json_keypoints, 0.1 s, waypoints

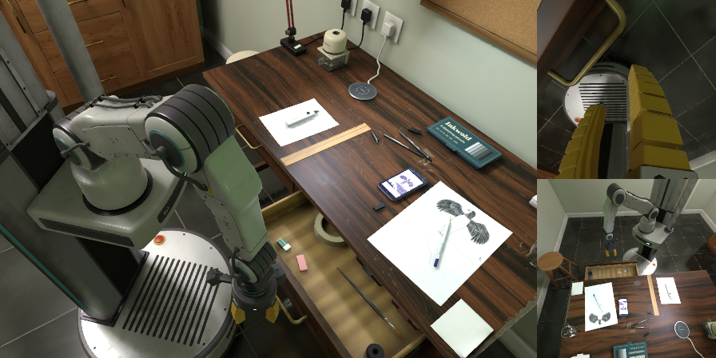R 412 -140 78, -1 0 -100, 26 -97 -1, 56. Camera 507 -424 891, -14 62 -77, 97 23 0
{"arm": {"points": [413.1, -140.2, 197.6, 402.2, -103.1, 77.8, 421.7, -176.5, 77.3]}}

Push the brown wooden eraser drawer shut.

{"arm": {"points": [420.3, -134.1, 160.5, 409.8, -97.8, 40.5, 429.9, -170.1, 40.4]}}
